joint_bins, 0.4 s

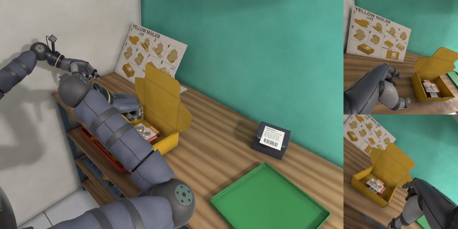R joints 70 6 -66 117 28 -115 74, 468 54 1044, 18 2 -98, 98 9 18, 70, tips 15 -11 123, 15 104 124, 6 44 74, -10 40 66, -21 39 59. L joints 11 54 16 85 97 -74 20, 527 431 989, 9 -83 -55, -98 -17 10, 38, tips 15 -11 124, 15 -83 126, 6 -44 74, -10 -40 66, -21 -39 60. Torso joints 677. Base. Camera 189 -424 1501, 55 57 -61, 75 -66 6

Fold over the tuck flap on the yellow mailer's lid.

157 124 117 98 149 149 134 130 128 142 129 128 118 129 128 128 128 128 128 128 128 128 128 138 118 121 125 126 137 133 63 128 119 128 128 136 128 128 128 128 128 128 128 128 128 128 128 128 128 128
